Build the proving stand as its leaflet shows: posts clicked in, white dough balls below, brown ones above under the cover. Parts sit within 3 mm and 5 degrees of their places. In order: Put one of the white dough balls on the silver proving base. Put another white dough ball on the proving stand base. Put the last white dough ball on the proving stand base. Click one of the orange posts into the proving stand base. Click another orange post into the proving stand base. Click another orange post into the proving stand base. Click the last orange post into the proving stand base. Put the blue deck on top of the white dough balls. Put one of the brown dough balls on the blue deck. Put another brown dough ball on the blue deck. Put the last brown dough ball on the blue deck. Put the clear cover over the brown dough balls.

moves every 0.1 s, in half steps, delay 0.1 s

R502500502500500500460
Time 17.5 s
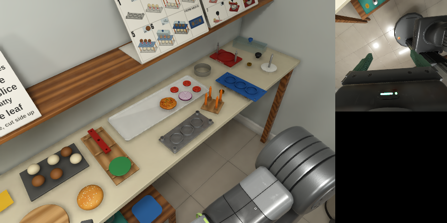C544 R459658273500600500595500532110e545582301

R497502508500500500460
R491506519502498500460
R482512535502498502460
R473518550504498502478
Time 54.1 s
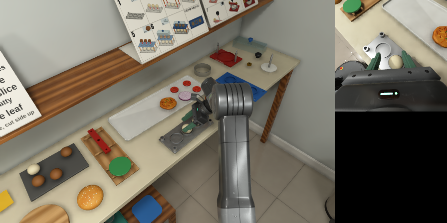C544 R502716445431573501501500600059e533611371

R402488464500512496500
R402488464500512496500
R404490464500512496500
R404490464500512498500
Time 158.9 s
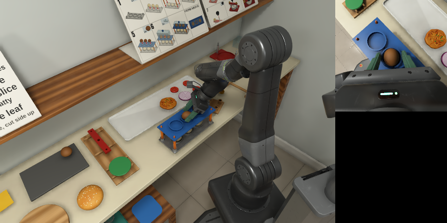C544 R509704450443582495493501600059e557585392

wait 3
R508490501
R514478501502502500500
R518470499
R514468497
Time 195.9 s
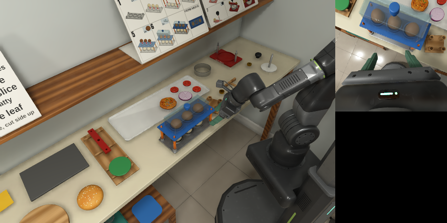C544 R538694435455587520541500591080e632583416

R485544509493534488500
R485544509493532488500
R483542509493532489500
R483536511495528492500
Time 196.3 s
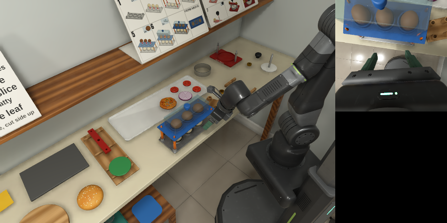C544 R534703437469592525563500578080e613582414

R485532511494524494500
R487524511494518496500
R487514513496510498500
R491506511498506500500
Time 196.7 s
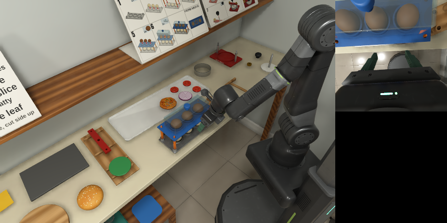C544 R530709440477594525574500568080e602583414

R495500508500502500500
hold
R500500500
hold
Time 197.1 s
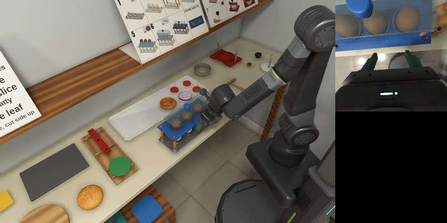C544 R530709440477594525574500567080e600584414

hold
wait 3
R504498500
hold
hold
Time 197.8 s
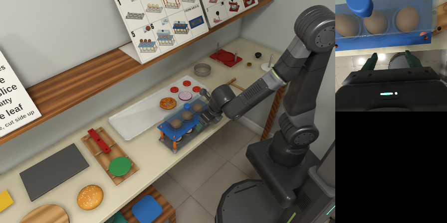C544 R530709440477594525574500567080e601584414

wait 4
R500500504
R497498508
R495498508
R496500506
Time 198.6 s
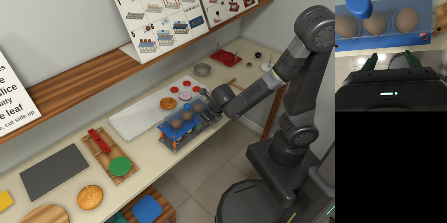C544 R529709441477594525574500567080e600584414

R496500506
R495500508
R497500508
R498498506
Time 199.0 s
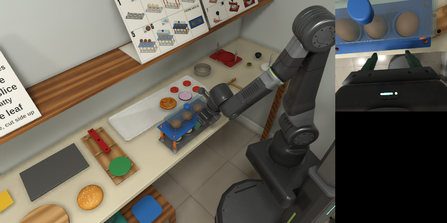C544 R528709442477594525574500567080e599584414

R498498504
R498498504
hold
hold
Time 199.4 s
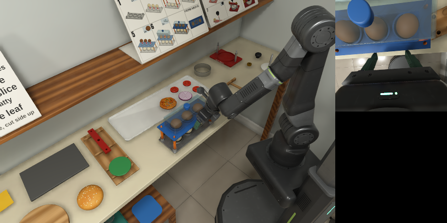C544 R528709443477594525574500567080e599584414

R500500502
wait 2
R506500494
R515496485
R524484477
R528470474
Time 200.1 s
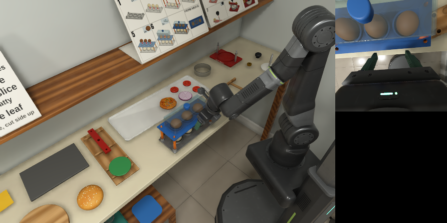C544 R530708440477594525574500567080e603583414

R530452470
R530438470
R526434474
R524438477
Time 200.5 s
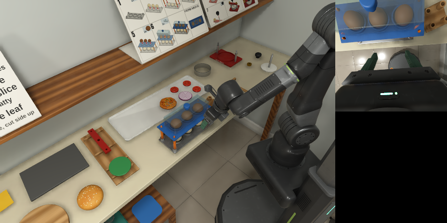C544 R536695433476594525574500567080e621582415

R517450483
R513466487
R507482492
R502490498
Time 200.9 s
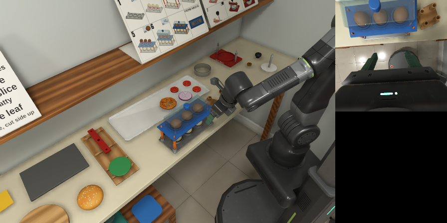C544 R539687430476594525574500567080e630582417

hold
hold
hold
hold
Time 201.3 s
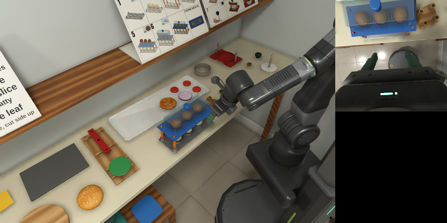C544 R539687430477594525574500567080e630582417

hold
hold
hold
hold
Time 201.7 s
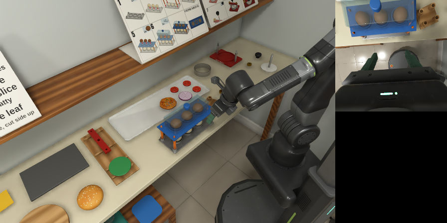C544 R539687430477594525574500567080e630582417

hold
hold
hold
hold
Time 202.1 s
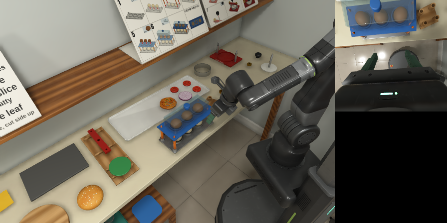C544 R539687430477594525574500567080e630582417

done
